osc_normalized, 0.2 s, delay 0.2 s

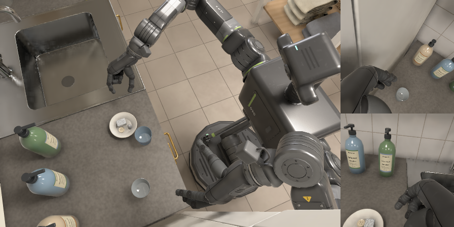R 521 -282 1045, 21 49 -84, 97 -23 11, 27, tips 15 17 124, 16 74 125, 6 44 74, -10 41 65, -22 39 59. L 434 98 1271, 34 -68 -65, -65 -67 36, 96, tips 15 12 123, 21 -106 124, 4 -106 125, -13 -107 122, -28 -104 102. Camera 517 158 1801, -15 -35 -92, -93 37 1

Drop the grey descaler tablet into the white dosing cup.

[0.039, 0.057, -0.115, -0.034, 0.029, 0.096, 0.40, 0.000, 0.000, 0.000, -0.006, 0.002, 0.000, 0.000, 0.000, 0.000, 0.000, 0.000, 0.000, 0.000, 0.000, 0.000, 0.003, 0.001, -0.001, 0.000, 0.000, 0.000, -1.00, 0.000, 0.000, 0.000, 0.000, 0.000, 0.000, 0.000, 0.000, 0.000, 0.000, 0.000, 0.000, 0.000, 0.000, 0.000]
